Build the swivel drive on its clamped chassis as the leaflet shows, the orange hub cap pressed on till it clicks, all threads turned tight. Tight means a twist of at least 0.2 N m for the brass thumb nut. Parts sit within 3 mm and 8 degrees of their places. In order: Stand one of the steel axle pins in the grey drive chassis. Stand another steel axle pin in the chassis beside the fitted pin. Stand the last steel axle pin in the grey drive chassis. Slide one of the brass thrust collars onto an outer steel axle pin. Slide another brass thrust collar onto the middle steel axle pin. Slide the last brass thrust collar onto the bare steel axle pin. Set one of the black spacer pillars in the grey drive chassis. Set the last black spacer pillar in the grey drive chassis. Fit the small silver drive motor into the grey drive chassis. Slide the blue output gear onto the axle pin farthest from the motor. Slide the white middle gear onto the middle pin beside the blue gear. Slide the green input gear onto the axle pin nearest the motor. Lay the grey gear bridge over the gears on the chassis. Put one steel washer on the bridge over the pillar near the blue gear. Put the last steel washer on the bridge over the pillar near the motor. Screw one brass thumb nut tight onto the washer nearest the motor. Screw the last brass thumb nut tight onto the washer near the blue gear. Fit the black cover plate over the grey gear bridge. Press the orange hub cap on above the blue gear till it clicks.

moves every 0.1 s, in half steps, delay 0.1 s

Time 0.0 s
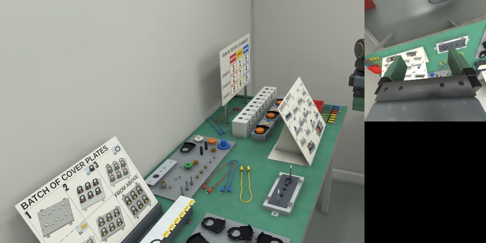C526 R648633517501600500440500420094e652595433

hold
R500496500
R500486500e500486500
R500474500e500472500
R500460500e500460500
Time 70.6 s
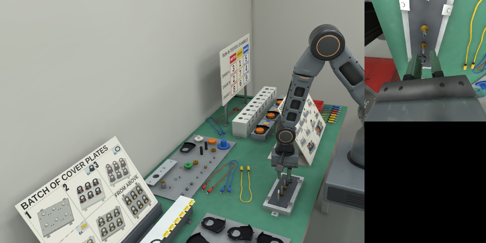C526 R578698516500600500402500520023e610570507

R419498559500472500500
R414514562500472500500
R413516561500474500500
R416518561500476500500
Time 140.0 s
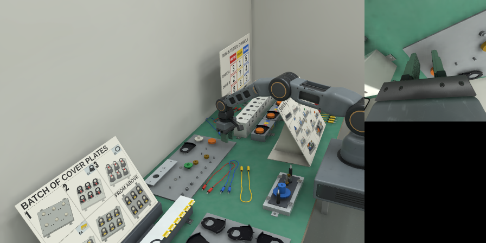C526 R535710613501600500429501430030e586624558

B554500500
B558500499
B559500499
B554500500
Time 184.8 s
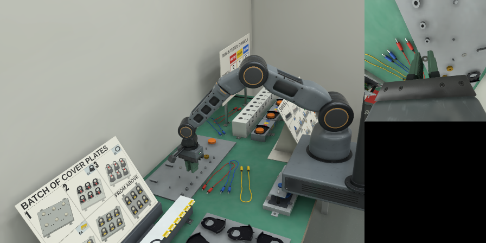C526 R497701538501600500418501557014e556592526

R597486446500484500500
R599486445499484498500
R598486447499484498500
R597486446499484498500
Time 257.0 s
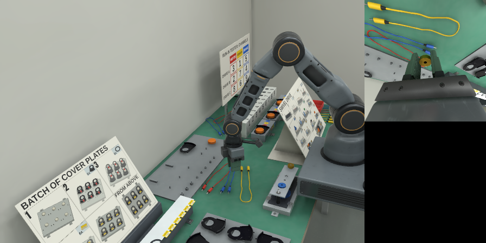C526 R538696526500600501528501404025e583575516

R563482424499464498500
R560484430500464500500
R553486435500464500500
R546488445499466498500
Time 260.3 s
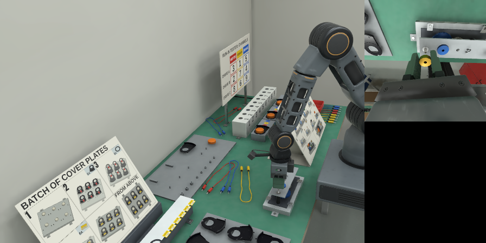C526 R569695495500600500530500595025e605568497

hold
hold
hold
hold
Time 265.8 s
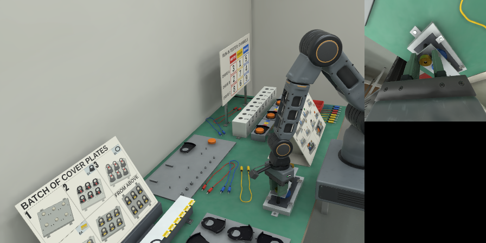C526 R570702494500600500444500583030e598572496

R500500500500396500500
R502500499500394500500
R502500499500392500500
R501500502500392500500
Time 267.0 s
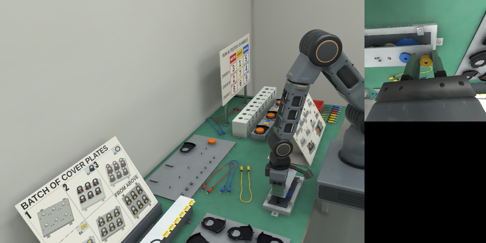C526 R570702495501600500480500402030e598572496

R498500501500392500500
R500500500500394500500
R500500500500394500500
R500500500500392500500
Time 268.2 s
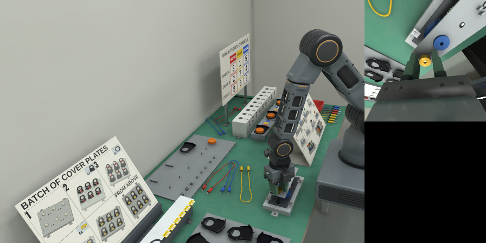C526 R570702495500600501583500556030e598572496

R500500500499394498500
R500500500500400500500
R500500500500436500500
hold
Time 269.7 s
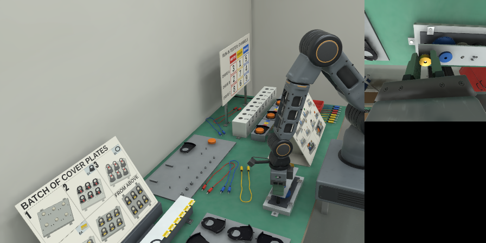C526 R570702494500600500541500591025e598572496

R501500502500606500500
R501500502500606500500
R501500502500610500500
R501500502500610500500
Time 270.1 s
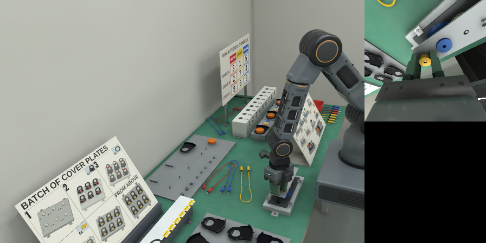C526 R570702494500600500593500536025e598572496

R501500502500608500500
R501500502500608500500
R501500502500608500500
R501500502500608500500
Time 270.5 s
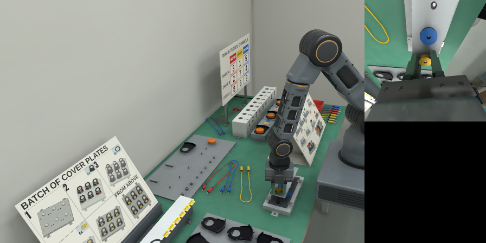C526 R570702494500600500592500460025e598572496

R501500502500608500500
R501500502500610500500
R501498502500608500500
R501498502500608500500
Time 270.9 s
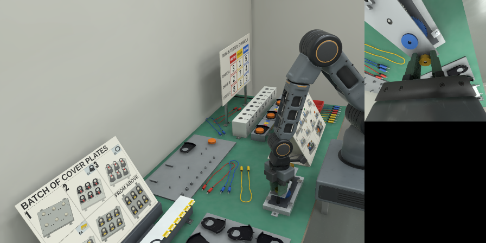C526 R570702494500600500536500407025e598572496

R501498502500608500500
R501498502500608500500
R501498502500608500500
R501498502500606500500
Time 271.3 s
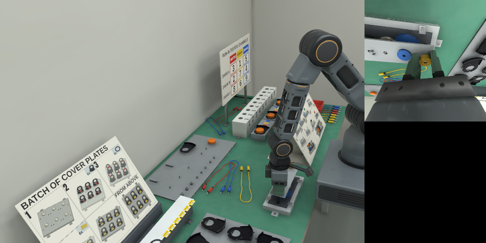C526 R570702494500600500459500409025e598572496

R501498502500606500500
R501498502500606500500
R501498502500608500500
R501498502500608500500
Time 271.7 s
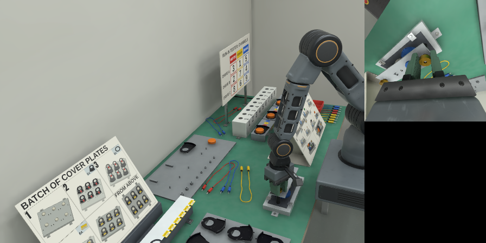C526 R570702494500600500407500464025e598572496

R501498502500608500500
R501498502500608500500
R501498502500610500500
R501498502500608500500
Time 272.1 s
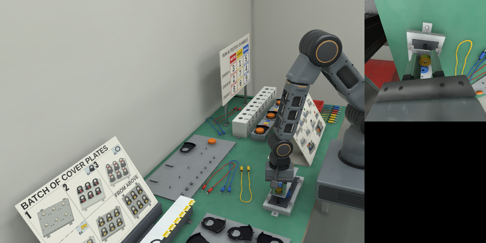C526 R570702494500600500408500540025e598572496

R501498502500608500500
R501498502500602500510
R501498502500566500505
hold
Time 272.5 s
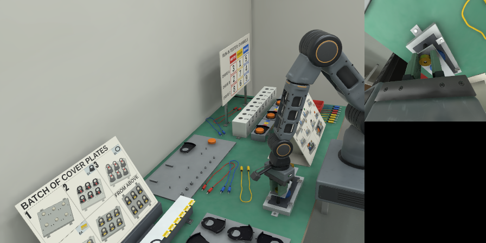C526 R570702494500600500453500588025e598572496

R501498502500504500500
hold
hold
hold
hold
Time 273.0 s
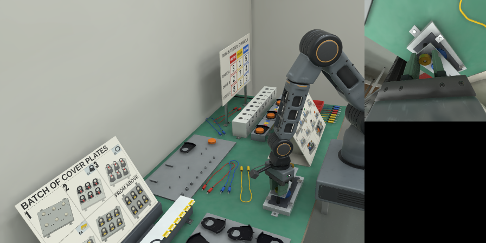C526 R570702495500600500454500589030e598572496

R500500500500456500500
R500500500500412500500
R500500500500394500500
R500500500500394500500
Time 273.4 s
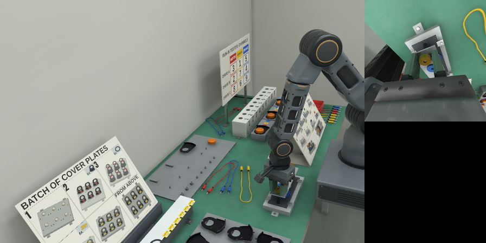C526 R570702495500600500417500556030e598572496

R500500500500394500500
R500500500500394500500
R500500500500392500500
R500500500500392500500
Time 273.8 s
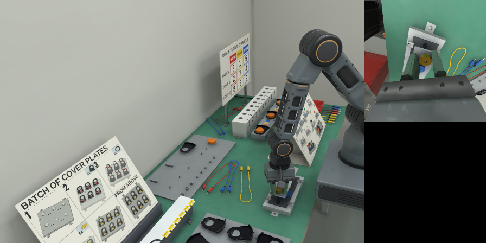C526 R570702494500600500402500481030e598572496

R500500500500394500500
R500500500500394500500
R500500500502392499500
R500500500502392499500
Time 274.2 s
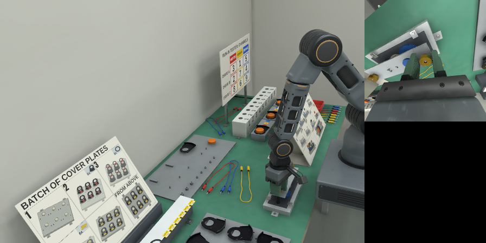C526 R570702494500600500444500417030e598572496

R500498500500392500500
R500498500500392500500
R500500500500394500500
R500500500500392500500
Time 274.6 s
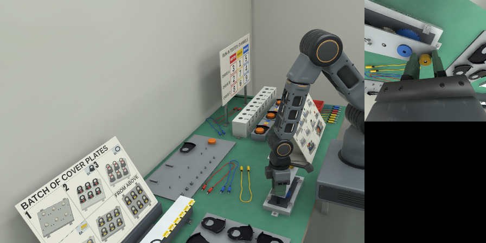C526 R570702494500600500519500402030e598572496

R498500501500392500500
R501500502500394500500
R500500500500394500500
R500500500500394500500
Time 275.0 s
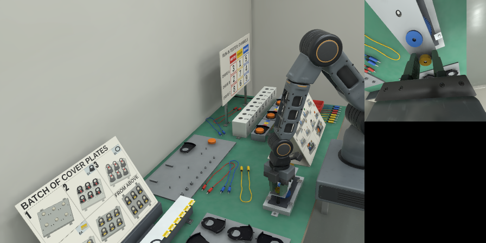C526 R570702494500600500583500444030e598572496

R500500500500392500500
R500500500500392500500
R500500500500392500500
R500500500500392500500
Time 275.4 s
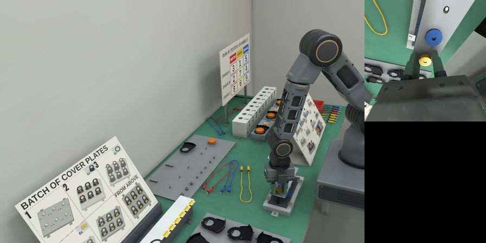C526 R570702494500600500598500519030e598572496

R500500500500392500500
R500500500500392500500
R500500500500392500500
R500500500500400500500
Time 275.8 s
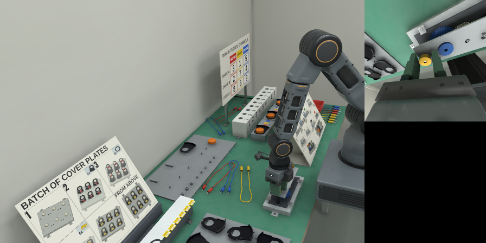C526 R570702494501600500556500583030e598572496

R501500502501436502500
hold
R500498500500496500500
R500500500500500500470
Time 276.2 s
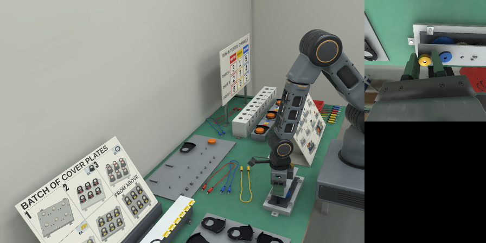C526 R570702495500600500530500595030e598572496

R500500500
R500500500
hold
hold
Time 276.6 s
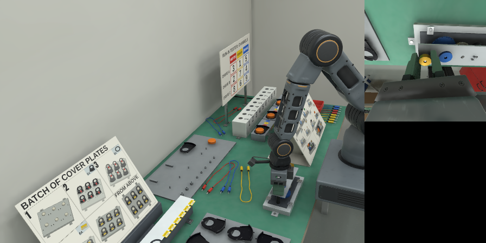C526 R570702494500600500530500595025e598572496

hold
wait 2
R500500500500544500500
R500500500500588500500
R500500500500606500500
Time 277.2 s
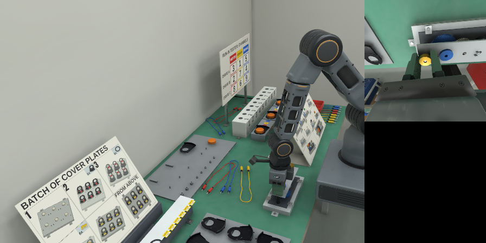C526 R570702494500600500558500581025e598572496

R500500503500606500500
R500500503500606500500
R501500502500608500500
R501500502500608500500
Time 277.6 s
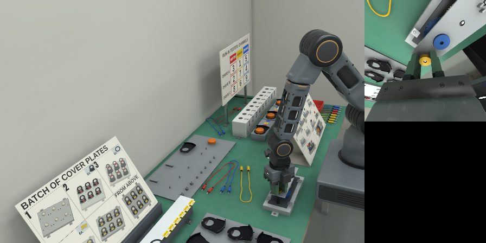C526 R570702494500600501598500518025e598572496

R501500502500608500500
R501500502498608501500
R501500502498608501500
R501500502500608500500
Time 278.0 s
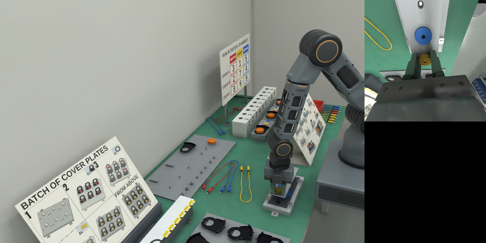C526 R570702494500600500582500443025e598572496

R501500502500608500500
R501500502500608500500
R501500502500608500500
R501500502500608500500
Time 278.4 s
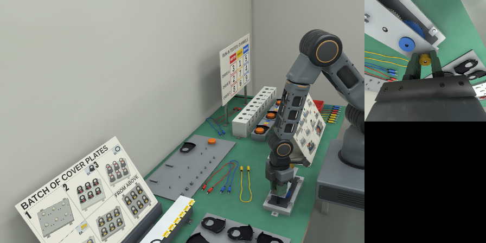C526 R570702494500600500517500401025e598572496

R501500502500608500500
R501500502500608500500
R501498502500608500500
R501498502500608500500
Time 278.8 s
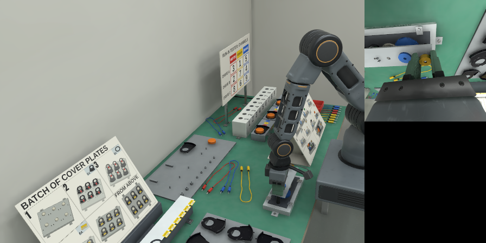C526 R570702494500600501443501418025e598572496

R501498502500608500500
R501498502500608500500
R501498502498608501500
R501498502498608501500
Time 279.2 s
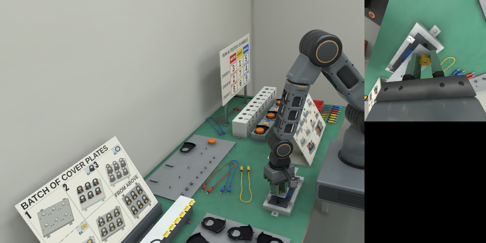C526 R570702494500600500401500483025e598572496

R501498502500608500500
R500498500500608500500
R500498500500608500500
R500500500500606500500
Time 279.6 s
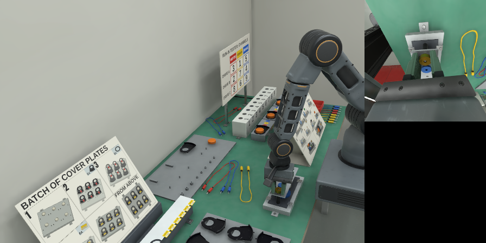C526 R570702495500600500418500557024e598572496

R500498500500600500510
R500498500500564500507
R500498500500524500500
R500500500
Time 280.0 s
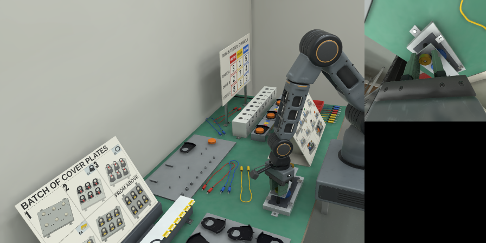C526 R570702495500600500454500589032e598572496

hold
hold
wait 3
R500500500500456500500
R500500500500412500500
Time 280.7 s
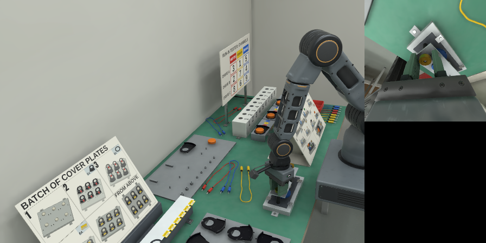C526 R570702494500600500452500588031e598572496

R500500500500394500500
R500500500500394500500
R500500500500392500500
R500500500500394500500
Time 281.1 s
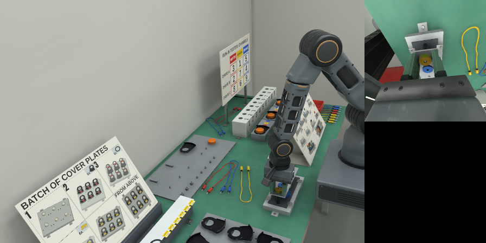C526 R570702494500600500405500530031e598572496

R501500502500392500500
R501500502500392500500
R500498500500392500500
R500498500500394500500
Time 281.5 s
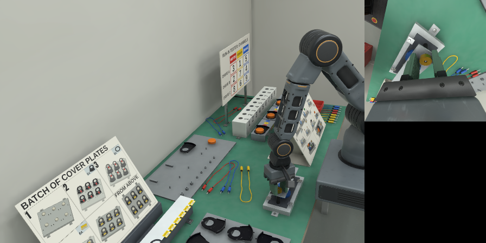C526 R570702495500600500412500453031e598572496

R500500500500392500500
R500500500500392500500
R500500500502392499500
R500500500502392499500
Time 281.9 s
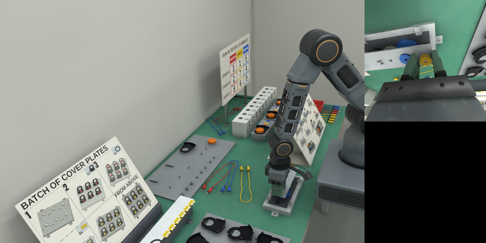C526 R570702494500600500470500404031e598572496

R500500500500394500500
R500500500500394500500
R500500500500392500500
R500500500500392500500
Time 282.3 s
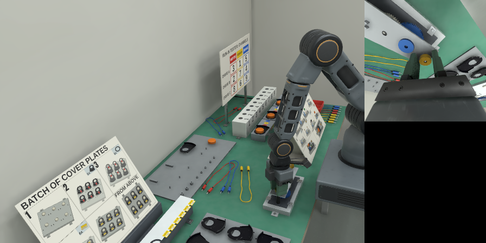C526 R570702494500600500547500412031e598572496

R498500501500394500500
R500500500500394500500
R500500500500394500500
R500500500500392500500
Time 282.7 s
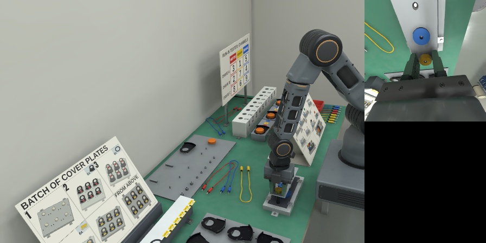C526 R570702494500600500596500470031e598572496

R500500500500392500500
R500500500500394500500
R500500500500392500500
R501500502500394500500
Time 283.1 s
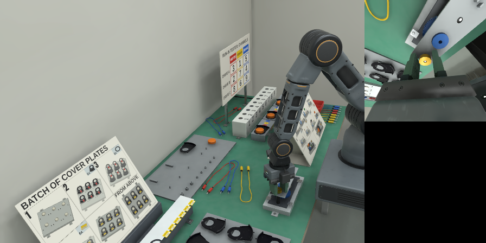C526 R570702494500600500589500547031e598572496

R501500502500392500500
R500500500500400500500
R500500500500436500500
hold
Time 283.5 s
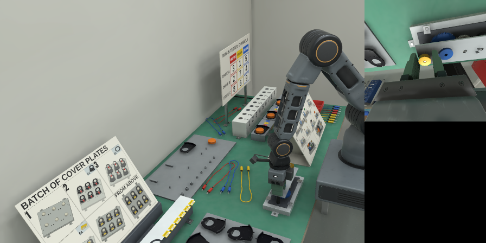C526 R570702494501600500535500594031e598572496

R500500500500496500500
R500498500500500500470
hold
R500500500
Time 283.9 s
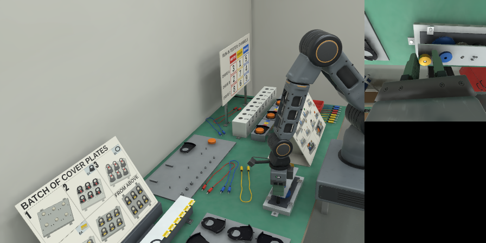C526 R570702494501600500530500595031e598572496

hold
hold
hold
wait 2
R501500502500544500500
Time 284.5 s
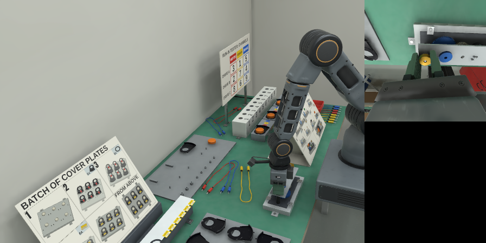C526 R570702494501600500530500595024e598572496

R501500502500588500500
R501500502500606500500
R501500502500606500500
R501500502500606500500
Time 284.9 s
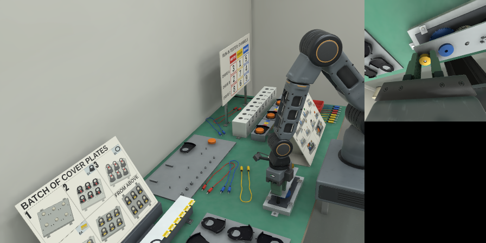C526 R570702494500600500579500562024e598572496

R501500502500608500500
R501500502500608500500
R501500502500608500500
R501500502500608500500
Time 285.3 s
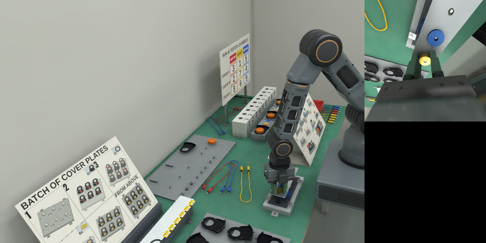C526 R570702494500600500599500488024e598572496

R501500502500608500500
R501500502500608500500
R501500502500608500500
R501500502500608500500
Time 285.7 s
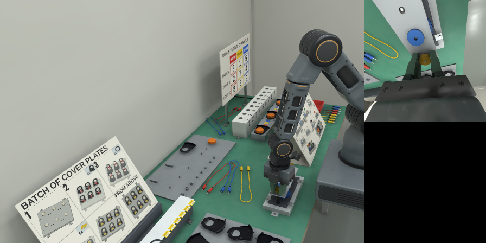C526 R570702494500600500562500421024e598572496

R501500502500608500500
R501500502500606500500
R501500502500608500500
R501500502500608500500
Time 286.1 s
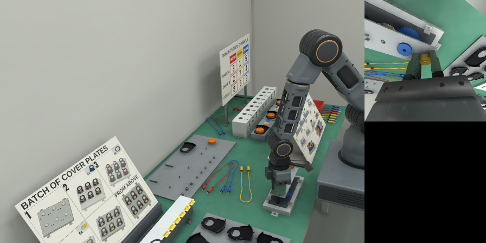C526 R570702494500600500488500401024e598572496

R501500502500608500500
R501500502500608500500
R501500502500608500500
R501500502500606500500
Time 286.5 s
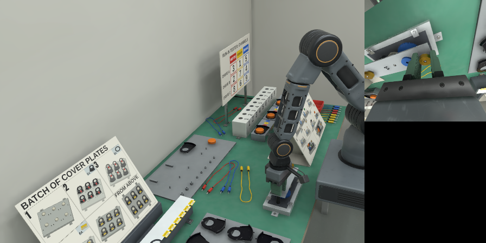C526 R570702494500600501421501438024e598572496

R501500502500608500500
R501500502500608500500
R501500502500610500500
R501500502500608500500
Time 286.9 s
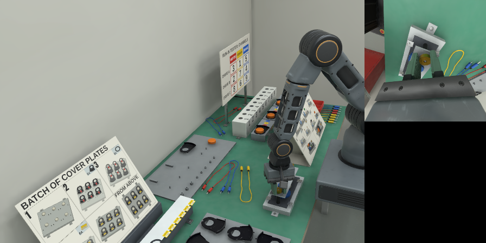C526 R570702494501600500401501512024e598572496

R500498500500608500500
R500498500500608500500
R500498500501600502510
R500498500501564502507
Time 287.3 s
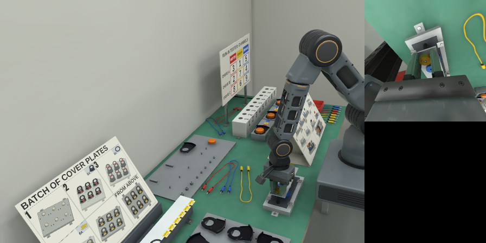C526 R570702494501600500438500578024e598572496

R501498502500524500500
hold
hold
R500500500
